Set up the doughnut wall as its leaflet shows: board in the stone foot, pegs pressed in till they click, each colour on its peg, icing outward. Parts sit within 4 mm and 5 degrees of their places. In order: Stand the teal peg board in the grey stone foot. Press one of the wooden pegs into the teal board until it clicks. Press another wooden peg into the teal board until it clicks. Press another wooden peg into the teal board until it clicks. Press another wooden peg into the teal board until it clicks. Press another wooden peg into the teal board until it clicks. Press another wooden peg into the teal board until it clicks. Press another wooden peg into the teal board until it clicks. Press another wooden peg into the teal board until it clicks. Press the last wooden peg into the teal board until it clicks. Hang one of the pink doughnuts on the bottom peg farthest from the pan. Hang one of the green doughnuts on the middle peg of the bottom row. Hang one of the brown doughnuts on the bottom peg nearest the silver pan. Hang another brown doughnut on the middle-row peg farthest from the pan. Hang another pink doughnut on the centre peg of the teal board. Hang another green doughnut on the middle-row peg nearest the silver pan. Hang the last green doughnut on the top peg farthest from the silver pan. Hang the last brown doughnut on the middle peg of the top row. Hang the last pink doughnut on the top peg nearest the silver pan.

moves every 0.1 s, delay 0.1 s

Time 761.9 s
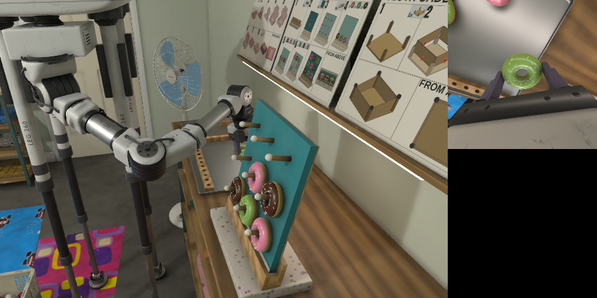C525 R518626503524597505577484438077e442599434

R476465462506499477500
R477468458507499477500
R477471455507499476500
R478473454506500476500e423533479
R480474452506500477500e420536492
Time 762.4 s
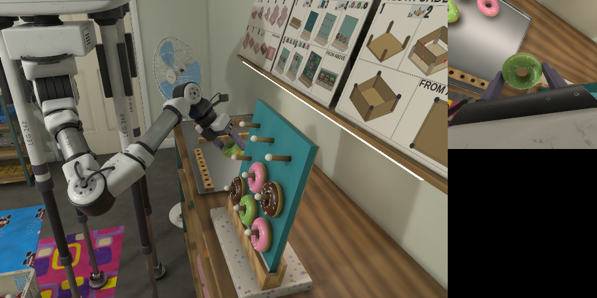C525 R505610484561578514566460436077e415607417

R482476450506499477500e418536504
R484478448506499476500e420535515
R489481448506500477500
R495485448506500478500
R506491457505500482500
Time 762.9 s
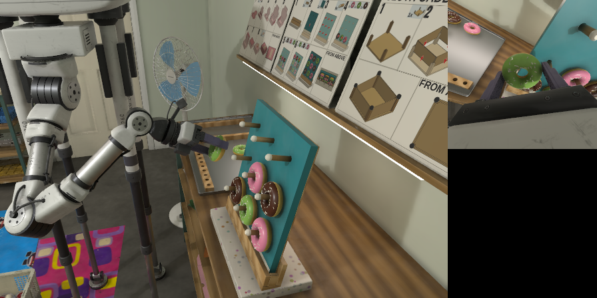C525 R495598457588543521545442432077e374626422

R515496469503500487500
R516500484502500493500
R511502495
R506501500
hold
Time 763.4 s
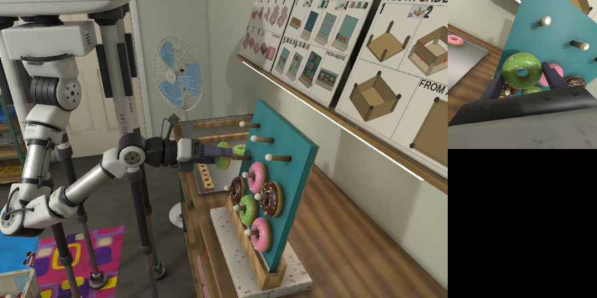C525 R500596443595523523533438429077e367630428

hold
hold
R502501501500500499500
R505502502
R511504504
R518505505
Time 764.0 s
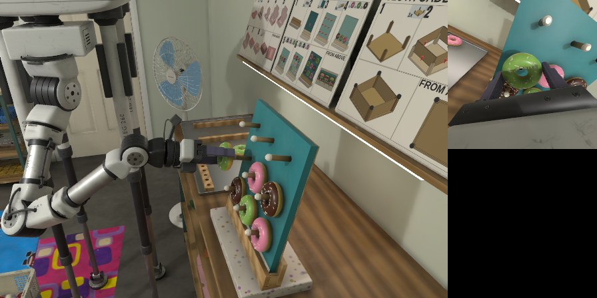C525 R501596443595522523532437429077e368631428

R522506506500501500500
R522506506
R519505505
R515505504
R510504503
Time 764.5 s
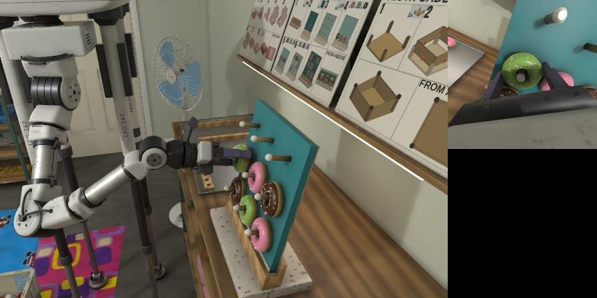C525 R513600446595522522532437429077e379630427

R505503501
R502502500
hold
hold
R501500500
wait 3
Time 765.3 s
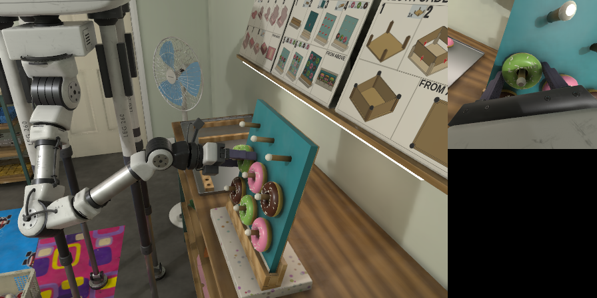C525 R515600446595522522532437429077e380630427

R500500500
hold
hold
hold
R500500500500500500512
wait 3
R499500500
R496500499
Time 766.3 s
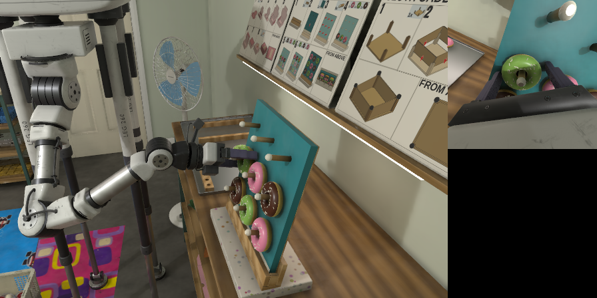C525 R515600446595522522531437429089e379630427

R490498498
R480493498500500501500
R472489501500500502500
R472485512499500505500
R476485526498500509500
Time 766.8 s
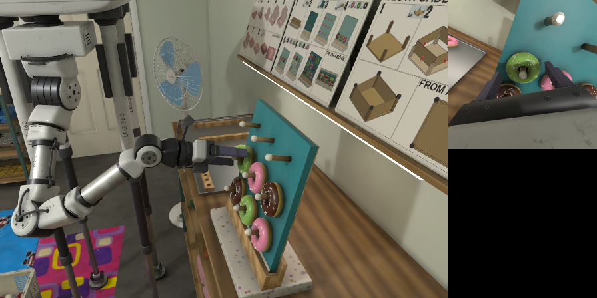C525 R506598446595523522532438429089e374631428

R485490543496500513500
R493498555495500516500
R500506560495500518500
R504511561496500519500
R506514561496500519500
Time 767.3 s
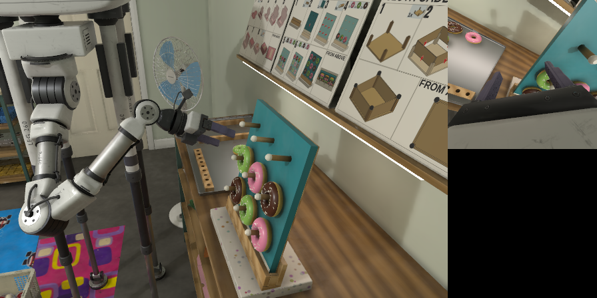C525 R500595470586548520547443432089e390622419

R507517560495500518500
R508519560495500518500
R508520559495500519500
R509521559495500519500e563479542
R509522559495500518500e555479545
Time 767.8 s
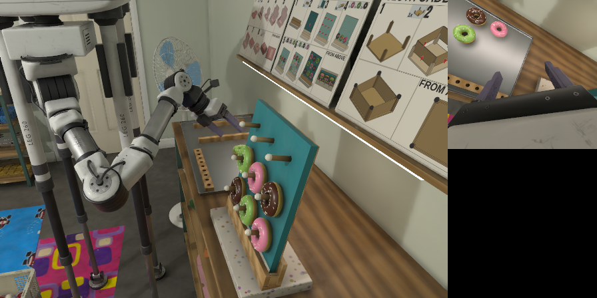C525 R506605505561578514566460436089e436604431

R508524558495500518500e549471544
R509524556495500518500
R509526555496500518500
R509529555496500518500
R509532553495500518500
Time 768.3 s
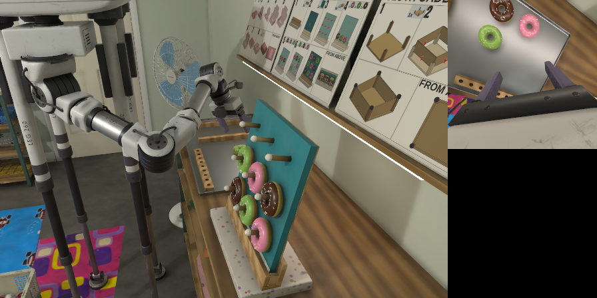C525 R511616534534594507575478438089e456594452

R509534550496500517500
R508537543497500515500
R506538534497500512500
R505532523498500508500e498505535
R504522513500500504500
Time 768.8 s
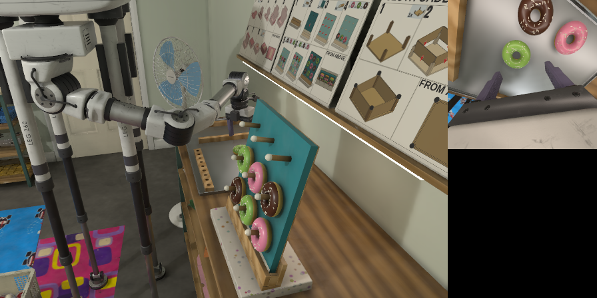C525 R516635559504600500578497438089e464590484

R502512504
hold
hold
hold
R500505500500500500497
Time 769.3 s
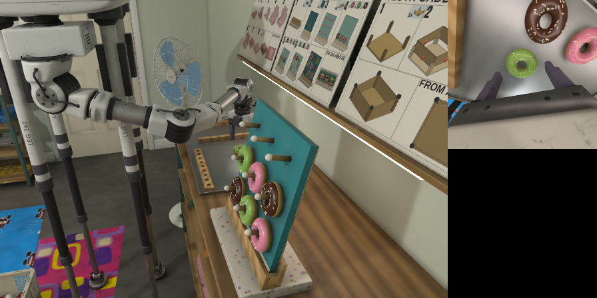C525 R517640562500600500578500438089e464592489

R499511500500500500496
R498518500500500500508
R499522499
R499520499
R500514500500500500497
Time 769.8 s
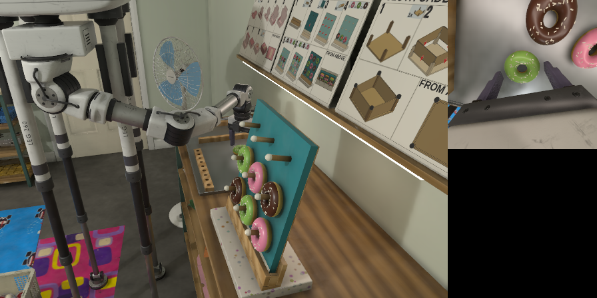C525 R517648562500600500578500438085e463594489

R500508500
hold
hold
R500500500500500499508
hold
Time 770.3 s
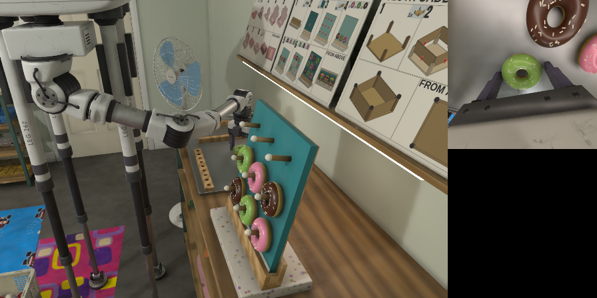C525 R517652562500600500578500438087e462596490

R500500500500500500500
R500500500500500500497
R500499500500500500497
hold
hold
